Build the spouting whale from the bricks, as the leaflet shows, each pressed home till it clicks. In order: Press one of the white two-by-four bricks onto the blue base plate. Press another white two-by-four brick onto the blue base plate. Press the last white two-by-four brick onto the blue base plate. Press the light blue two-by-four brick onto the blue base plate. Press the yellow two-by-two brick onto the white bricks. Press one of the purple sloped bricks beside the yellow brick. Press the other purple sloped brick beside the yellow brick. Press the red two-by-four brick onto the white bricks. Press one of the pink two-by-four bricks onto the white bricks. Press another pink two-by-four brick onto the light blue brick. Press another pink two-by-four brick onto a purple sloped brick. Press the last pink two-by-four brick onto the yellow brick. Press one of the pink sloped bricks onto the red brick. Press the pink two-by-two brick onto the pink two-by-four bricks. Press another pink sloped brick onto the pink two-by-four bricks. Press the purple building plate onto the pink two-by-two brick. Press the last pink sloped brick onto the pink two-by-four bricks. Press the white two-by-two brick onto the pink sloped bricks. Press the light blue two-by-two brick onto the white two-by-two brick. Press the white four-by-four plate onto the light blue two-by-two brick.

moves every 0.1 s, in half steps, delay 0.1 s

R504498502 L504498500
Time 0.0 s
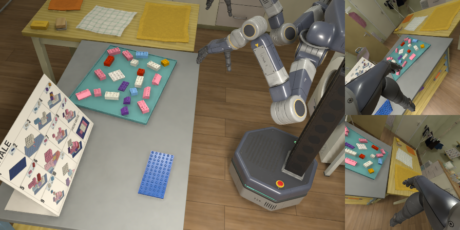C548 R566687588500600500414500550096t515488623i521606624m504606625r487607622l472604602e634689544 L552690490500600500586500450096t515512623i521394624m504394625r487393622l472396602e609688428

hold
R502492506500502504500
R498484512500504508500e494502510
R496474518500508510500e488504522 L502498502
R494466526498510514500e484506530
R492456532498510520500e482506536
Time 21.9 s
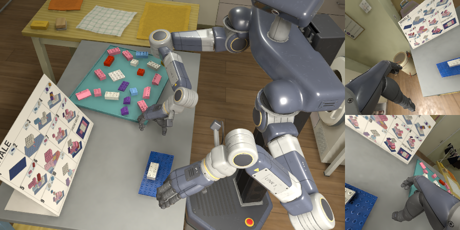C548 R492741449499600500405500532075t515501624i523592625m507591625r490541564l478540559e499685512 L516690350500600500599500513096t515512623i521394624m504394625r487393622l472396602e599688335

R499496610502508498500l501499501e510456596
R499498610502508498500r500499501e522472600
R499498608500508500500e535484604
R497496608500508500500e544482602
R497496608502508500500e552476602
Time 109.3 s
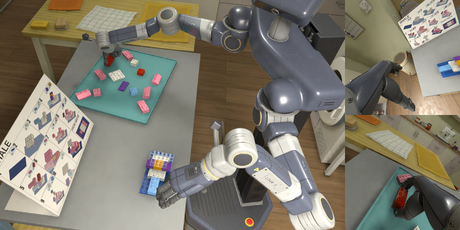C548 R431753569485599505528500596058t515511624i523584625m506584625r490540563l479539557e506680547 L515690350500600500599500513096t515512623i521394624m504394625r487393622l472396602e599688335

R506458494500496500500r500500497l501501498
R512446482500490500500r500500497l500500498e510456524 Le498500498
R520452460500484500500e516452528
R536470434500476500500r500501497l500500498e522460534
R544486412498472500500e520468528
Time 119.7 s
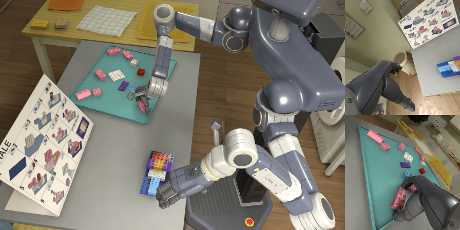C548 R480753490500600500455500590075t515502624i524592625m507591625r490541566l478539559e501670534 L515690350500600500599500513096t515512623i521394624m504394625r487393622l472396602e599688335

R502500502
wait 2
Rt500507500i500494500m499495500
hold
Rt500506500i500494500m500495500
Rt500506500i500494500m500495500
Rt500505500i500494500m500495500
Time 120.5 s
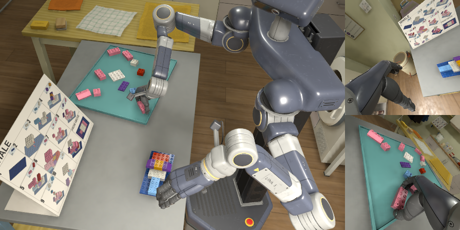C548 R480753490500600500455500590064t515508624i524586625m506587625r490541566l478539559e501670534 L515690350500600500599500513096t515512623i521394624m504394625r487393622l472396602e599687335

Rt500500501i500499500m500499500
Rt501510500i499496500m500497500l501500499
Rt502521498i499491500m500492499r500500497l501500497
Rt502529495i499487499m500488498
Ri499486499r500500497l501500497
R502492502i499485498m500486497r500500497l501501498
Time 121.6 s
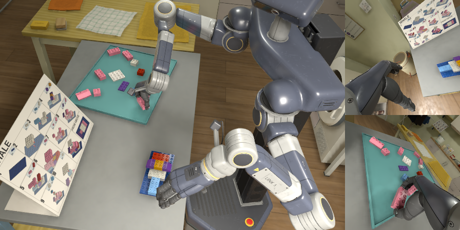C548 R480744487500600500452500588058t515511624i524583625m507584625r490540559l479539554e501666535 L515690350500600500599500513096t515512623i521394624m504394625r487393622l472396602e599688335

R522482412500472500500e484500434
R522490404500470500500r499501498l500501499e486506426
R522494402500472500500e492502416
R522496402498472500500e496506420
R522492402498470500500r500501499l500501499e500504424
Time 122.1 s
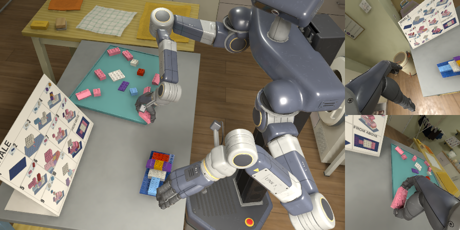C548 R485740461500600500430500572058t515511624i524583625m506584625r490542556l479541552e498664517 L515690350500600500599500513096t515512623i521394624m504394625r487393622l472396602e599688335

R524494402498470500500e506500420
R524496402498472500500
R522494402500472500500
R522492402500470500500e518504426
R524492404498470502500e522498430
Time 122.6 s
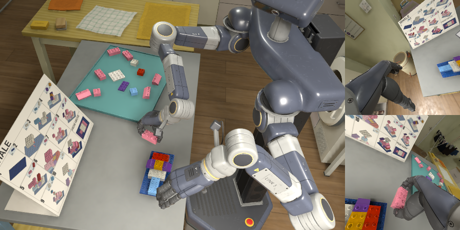C548 R491738433501600500413500550058t515511624i524583625m506584625r490543556l478542551e500666495 L515690350500600500599500513096t515512623i521394624m504394625r487393622l472396602e599688335

R522494406498472502500e526502430
R522496406498472500500e528508434
R520498416498474500500e528508442
R516502434498480500500e524506456
R512508456498486500500
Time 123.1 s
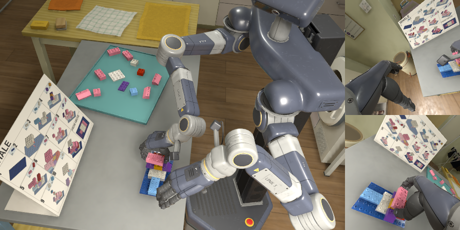C548 R496738407500600500403500525058t515511624i524583625m506584625r490543556l478542551e507666476 L515690350500600500599500513096t515512623i521394624m504394625r487393622l472396602e599687335

R508514476498490500500
R504516490
R502510498500498502500
R500504502
hold
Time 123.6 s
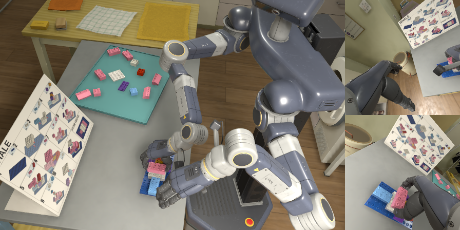C548 R497741402500600500402500519058t515511624i524583625m506584625r490543556l478542551e510669471 L515690350500600500599500513096t515512623i521394624m504394625r487393622l472396602e599687335

R502500504498500500500
hold
hold
hold
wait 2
R502512502
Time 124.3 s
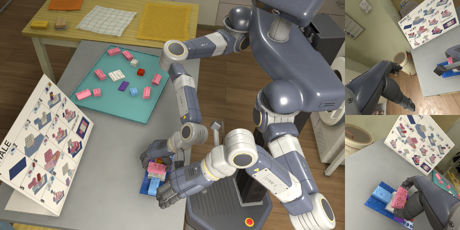C548 R497741402500600499402500519058t515511624i524583625m506584625r490543556l478542551e510669472 L515690350500600500599500513096t515512623i521394624m504394625r487393622l472396602e599687335

R502524502
R502528504
R502524508
R502518506
R502510504
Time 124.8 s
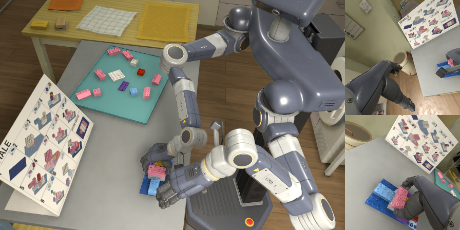C548 R498748402500600499402500519058t515511624i524583625m506584625r490543556l478542551e510673471 L515690350500600500599500513096t515512623i521394624m504394625r487393622l472396602e599687335

Rt501527495i499486499
hold
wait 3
R502512502500500498500t502535493i498481498m500483497
R502522502t502536492i498480498
R502530504500500498500t502537491m500482496e504512494
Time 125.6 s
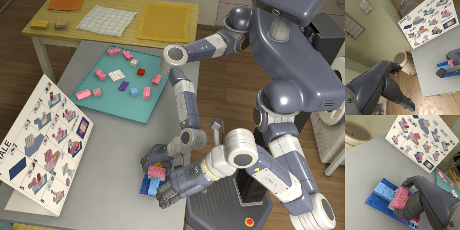C548 R498749402500600499402500519058t514511624i524583625m506584625r490543556l478542551e510674471 L516689350500600500599500513096t515512623i521394624m504394625r487393622l472396602e599687335

R502534504
R502532504500500494500
hold
R504522504
R504512504502498498500
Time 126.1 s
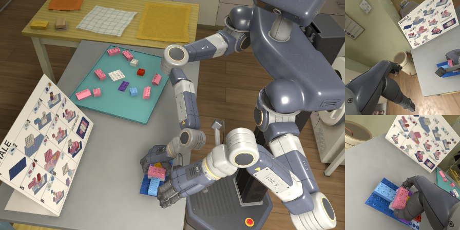C548 R497750402501600498402501520057t514510624i523582625m506582624r490543556l478542551e510674471 L516689350500600500599500513096t515512623i521394624m504394625r487393622l472396602e599687335

R504508504502498500500
R506504504502500502500
hold
R504504504
hold
hold
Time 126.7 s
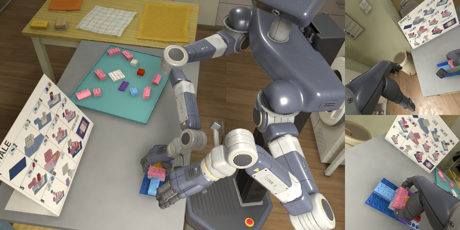C548 R497749402500600499402500520058t514511624i524583625m507583625r490543556l478542551e510674471 L515690350500600500599500513096t515512623i521394624m504394625r487393622l472396602e599687335

R504502504t501519498i499490499m500491499
R504500504t500501500i500499500m500499500
R502500502t500499500i500502500m500501500
R502498502t500498500i500503500m500503500
Rt500497500i500504500m500504500
R502494502t500492500i500507500m500508500r500499502l500499501
R502478502t501494500i500505500m500506500r500497503l501497503
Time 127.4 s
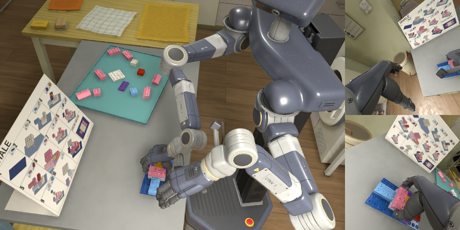C548 R498749403500600500402500520064t514507624i524586625m507586625r490543556l478542551e510674471 L515690350500600500599500513096t515512623i521394624m504394625r487393622l472396602e599687335

R500462506t501497500i500502500m500502500r500498506l501498505
R496454518498508500500t501501500r500499504e494468510
R492452536498518500500r500500503l500500502e490466518
R486466566498528500500r500500502l500500502
R480484590498534500500r500500502
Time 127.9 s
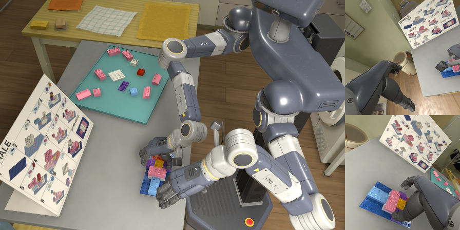C548 R497741405500600499403500524074t515502624i524591625m507591625r490540561l479539556e508668474 L515690350500600500599500513096t515512623i521394624m504394625r487393622l472396602e599687335

R476494602498536500500r500500502e472494560
R477498604500538500500r500500502l501500502e474496566
R478500602500538502500r500500502e478496566
R478502600500538502500r500500502l500500502e482496566
R476500602500538502500l500500501
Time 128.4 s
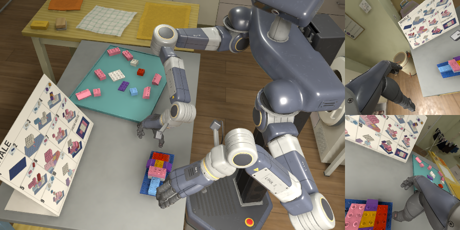C548 R490738433498600497418500557073t515503624i524591625m507591625r490540565l479539559e501666492 L515690350500600500599500513096t515512623i521394624m504394625r487393622l472396602e599687335

R476500602498536502500
R478500602498536502500e492500578
R478500602500536500500e498490572
R476500602500538500500e504472566
R476500600500538502500e508472564
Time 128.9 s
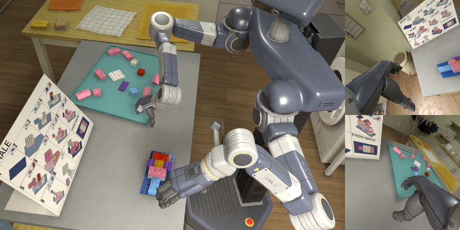C548 R484738461496600497443500582073t515503624i524591625m507591625r490540566l479539559e498665514 L515690350500600500599500513096t515512623i521394624m504394625r487393622l472396602e599687335

R478498600500536502500e510488566
R478500602500536502500e514494574
R476500602500538502500e516498568
R476500602500538502500e520498566
R476500600500536502500e522496560
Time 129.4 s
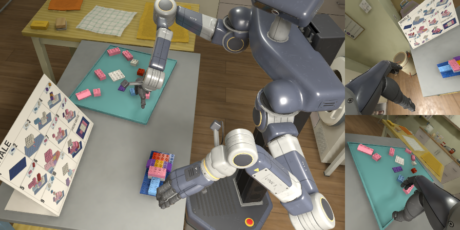C548 R477738489493600498477500597073t515503624i524591625m507591625r490540566l479539559e502661534 L515690350500600500599500513096t515512623i521394624m504394625r487393622l472396602e599687335

R478500600500536504500e524498556
R478498600502538504500e526500556
R476500602502538502500e526500550
R476500600500536502500e524500542
R476500600500536502500e524502538
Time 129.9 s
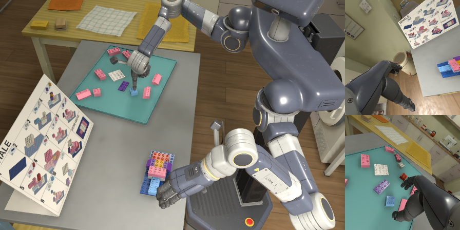C548 R470738517490600501513500599073t515503624i524591625m507591625r490540566l479539559e509660550 L515690350500600500599500513096t515512623i521394624m504394625r487393622l472396602e599687335

R478500600502536502500e522508534
R478500600502536502500e518506526
R476500600502538502500e514508520
R476500600502538504500e508512514
R476500600502536504500e506514510
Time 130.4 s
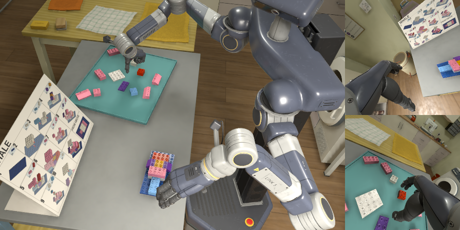C548 R463738545490599506547500588073t515503624i524591625m507591625r490540566l479539559e515661559 L515690350500600500599500513096t515512623i521394624m504394625r487393622l472396602e599688335

R476500598502536502500e500520502
R478500598502536502500e492522494
R478500594502534502500e488524486
R480504580502530502500e482532478
R486510562502524502500e476532472
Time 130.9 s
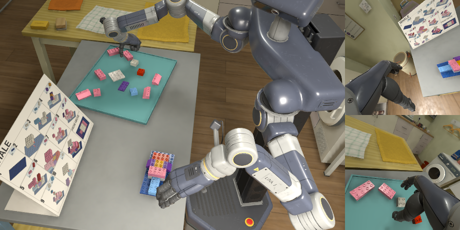C548 R456739573491599510574500567073t515503624i524591625m507591625r490540566l479539559e514667559 L515689350500600500599500513096t515512623i521394624m504394625r487393622l472396602e599688335

R492516538502516502500
R496518520502510502500
R500516508
R502510502
hold
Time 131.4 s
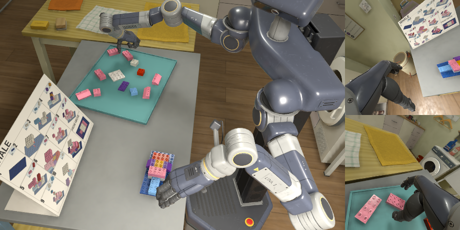C548 R454743583492599512583500556073t515503624i524591625m507591625r490540566l479539559e510674554 L515690350500600500599500513096t515512623i521394624m504394625r487393622l472396602e599688335

hold
hold
R502504500t500510500i500492500m500491500
R502510498t500514500i500488500m500488500
R502518498t500513500i500488500m500488500
R502524500t500503500i500499500m500499500
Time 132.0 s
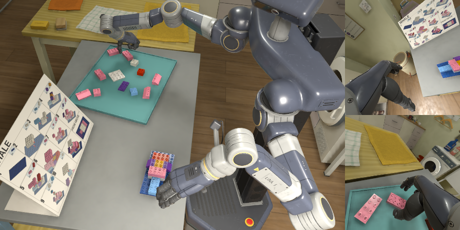C548 R454745583492599512583500556058t515511624i524584626m507583625r490540566l479539559e510675553 L515690350500600500599500513096t515512623i521394624m504394625r487393622l472396602e599688335

R502528500t500510499i499496499m500495499r500500498l500500499
R502526500t500499500i500499500m500499500r499500500l501500500
R502522500t500508499i500493499m499494499r500500499l500500499
R502514500t500498501i500498501m500499501r500500501l500500501
Rt500507500i500497500m500497500r501500500l500501500
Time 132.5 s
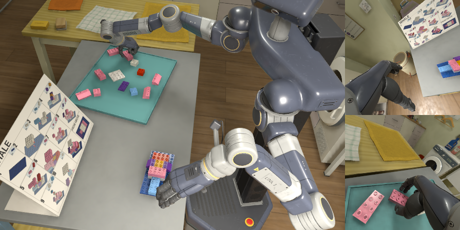C548 R454752582492599512583500556043t515519624i524576625m506577625r490540565l479539559e509680551 L515690350500600500599500513096t515512623i521394624m504394625r487393622l472396602e599688335

Rt500497501i500501501m500501501r500500501l500500501
R504500500t500497500i500501500
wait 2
R502498500
Rt500504500i500495500m500496500
Rt500505500m500495500
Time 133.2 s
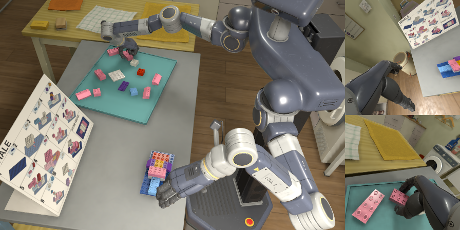C548 R454753582492599512583500556043t515518624i524576626m506576625r490540566l478539560e509680551 L515690350500600500599500513096t515512623i521394624m504394625r487393622l472396602e599688335

Rt500505500i500494500m500495500
R502500500t500504500i500494500m500495500
Rt500504500i500494500m500495500
Rt500504500i500494500m500495500
Rt500499500i500500499m500498500
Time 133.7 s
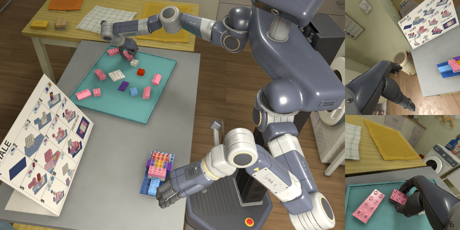C548 R454753582492599512583500556030t515523624i524568626m506568625r490540566l478539560e509680551 L515690350500600500599500513096t515512623i521394624m504394625r487393622l472396602e599688335

Rt501510498i499495498m500496498r500500499l501500499
Rt502520495i499491497m500492497r500500497l501500497
Rt502527491i498487496m500489495
R504496500t502526492r500500497l501500497
R504480500i498486496m499488495r500500497l501501497
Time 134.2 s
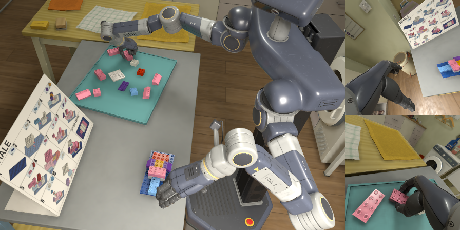C548 R454753582492599512583500556026t515525624i524566625m507567625r490540564l479539557e509680551 L515690350500600500599500513096t515512623i521394624m504394625r487393622l472396602e599688335

R504462498500498500500r500500497
R506450486500492500500r500500497l500500498
R510448466500484500500r500500497l500500498e518448528 Le496500500
R518462436500474500500e522444528
R524482410500466500500
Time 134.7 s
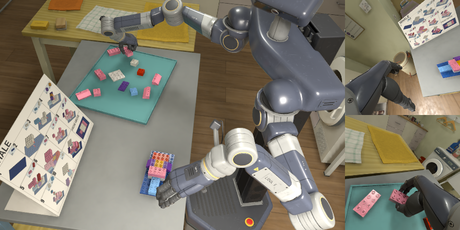C548 R455743579491599512579500561026t515525624i523566625m506566625r490540559l479540554e512672556 L515689350500600500599500513096t515512623i521394624m504394625r487393622l472396602e599688335

R527492396500464500500m500489496r500501498l500501498
R525496392500464500500e504478500
R525498392500462500500e492484488
R525498394498462498500r499502499l500501499e488486482
R525498394498464498500e484490476
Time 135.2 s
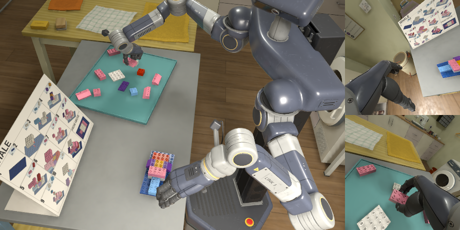C548 R461740551487599509553499584026t515525624i523566625m507567625r491541557l479541551e515663559 L515690350500600500599500513096t515512623i521394624m504394625r487393622l472396602e599688335

R525498396500464500500e480492470
R525496396500464500500e476496464
R525496394498462500500e474498458
R525498394498462498500e472498450
R525498396500464498500
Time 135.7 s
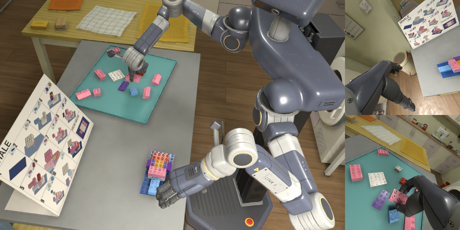C548 R467740521485599504520500598026t515525624i523566625m507567625r490542556l478542551e509661550 L515690350500600500599500513096t515512623i521394624m504394625r487393622l472396602e599688335

R525498396500464500500
R525498396498462500500e474506436
R525498396498462500500e476502430
R523496396500464500500e480500430
R525498396500464500500e482506426
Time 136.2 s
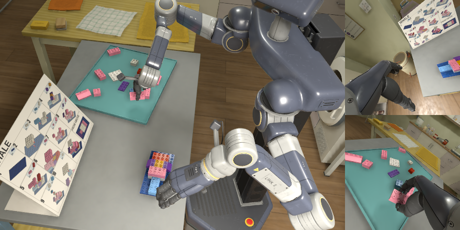C548 R474739491485599498484499599026t515525624i523566625m507567625r490542556l478542551e501661533 L515690350500600500599500513096t515512623i521394624m504394625r487393622l472396602e599688335

R525498396498464500500e488502426
R526498398498462500500
R524496398500462500500
R523496396500464500500e500504422
R525498396498464500500e506500420
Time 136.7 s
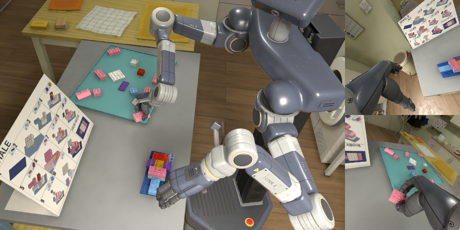C548 R480739461487599493451499587026t515525624i523566625m507567625r490542556l478542551e498663512 L515690350500600500599500513096t515512623i521394624m504394625r487393622l472396602e599688335

R524496398498462500500e510502424
R524496398498462500500e512508430
R526496398498464500500e516508430
R525498396500464500500e520508432
R523496396500462500500e524504434
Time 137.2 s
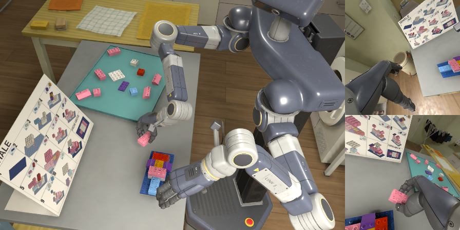C548 R487738431491599489424500564026t515525624i523566625m507567625r490542556l478542551e501664491 L515690350500600500599500513096t515512623i521394624m504394625r487393622l472396602e599688335

R523496396498462500500e528504434
R524496398498464502500e530508438
R524498402498464502500e532510440
R520500416498468500500e528512452
R516504432498476500500e524514464
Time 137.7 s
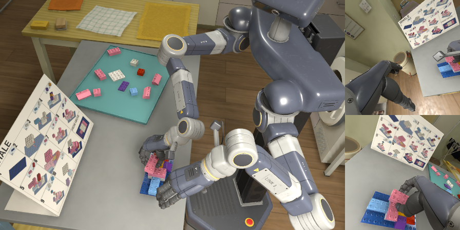C548 R493738401495599487406499534026t515525624i523566625m507567625r490542556l478542551e509666473 L515690350500600500599500513096t515512623i521394624m504394625r487393622l472396602e599688335

R510512456498484500500e518512474
R506518478498488500500e508514488
R504516494
R502508502
R502502502
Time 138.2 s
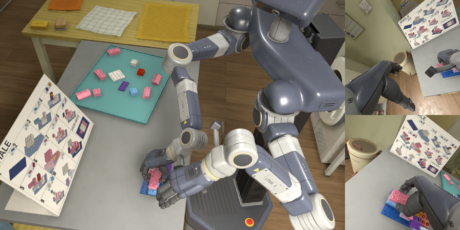C548 R496742390497599486402500519026t515525624i523566625m507567625r490542556l478542551e513669467 L515690350500600500599500513096t515512623i521394624m504394625r487393622l472396602e598688335

Rt503526492i499487497r500501500
hold
hold
hold
hold
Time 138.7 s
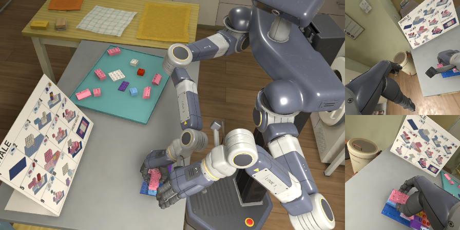C548 R496742390497599485402500519026t515525624i524566626m507567625r490543556l478542551e513669467 L515690350500600500599500513096t515512623i521394624m504394625r487393622l472396602e599688335

R500498504
hold
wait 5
R502510506498504500500
R502522508496506500500
R500526508496504500500t504526492m499488496
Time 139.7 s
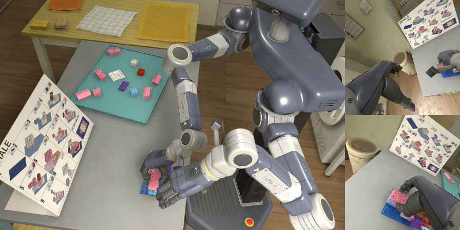C548 R495744390497599485402500521026t515525624i524566626m507567625r490543556l478542551e513670467 L515690350500600500599500513096t515512623i521394624m504394625r487393622l472396602e599688335

R500522508
R502514506
R502508502
hold
R504502502
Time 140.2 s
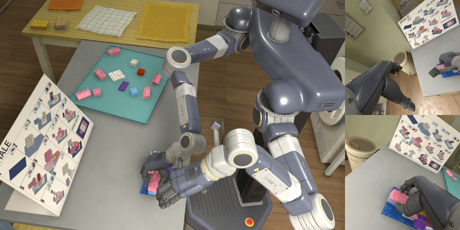C548 R495748391496599483402500522026t516525624i524566626m506567625r490543556l478542551e512673467 L516690350500600500599500513096t515512623i521394624m504394625r487393622l472396602e599688335

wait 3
R502498502
R502494502
R504494502500498500500
hold
R502500502500498502500
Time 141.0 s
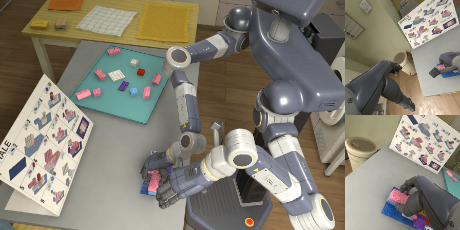C548 R496748391497599483402500521026t516526624i524566626m506567625r490543556l478542551e512673468 L515690350500600500599500513096t515512623i521394624m504394625r487393622l472396602e599688335

R502506502
R502506502
Re502496498
hold
hold
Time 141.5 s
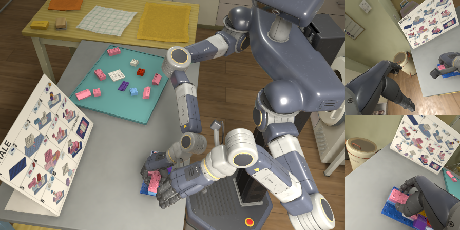C548 R496748391496599483402499520026t516526624i524566626m506567625r490543556l478542551e512673467 L516690350500600500599500513096t515512623i521394624m504394625r487393622l472396602e599688335

hold
R502512502500500498500t503532488i497482494m499485494
R502522502t504534486m499484493
R502530504500500498500
R502534504
R502532504500500494500
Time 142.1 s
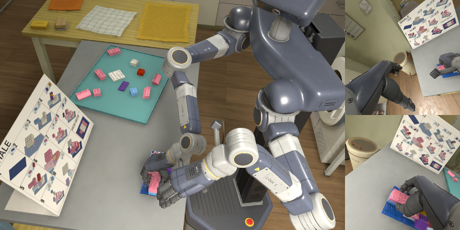C548 R495750391496598483402500520025t516525624i524566625m506566625r490543556l478542551e512674467 L516689350500600500599500513096t515512623i521394624m504394625r487393622l472396602e598688335

hold
R502522504
R504512504504500500500
R504508502
R504504502502502502500
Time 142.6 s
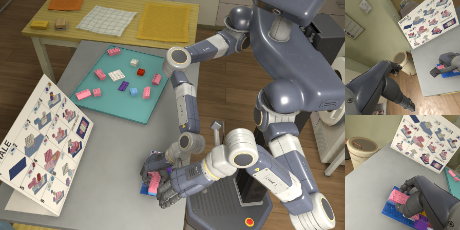C548 R495750391497598482402501520025t516525624i524565625m506565624r490543556l478542551e512674468 L516690350500600500599500513096t515512623i521394624m504394625r487393622l472396602e598688335

R504504504
R504504504500500500500
hold
Rt503534487i498482493m499484493
Rt502526492i498486496m500488496
